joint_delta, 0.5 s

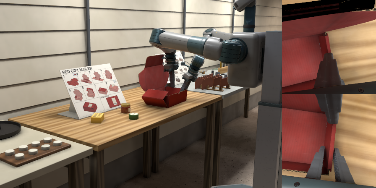R joints 100 29 -122 133 -129 74 -65, 530 -126 49, 44 -1 -90, -2 -100 0, 22. L joints 99 3 -109 84 -76 63 -105, 602 -123 97, 0 -18 -98, -2 -98 18, 0. Torso joints 690. Base. Camera -547 1949 534, 55 -81 -21, -82 -57 0

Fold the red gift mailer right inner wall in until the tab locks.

R499500499497500498497499 L485497493492492493496500 B500500500
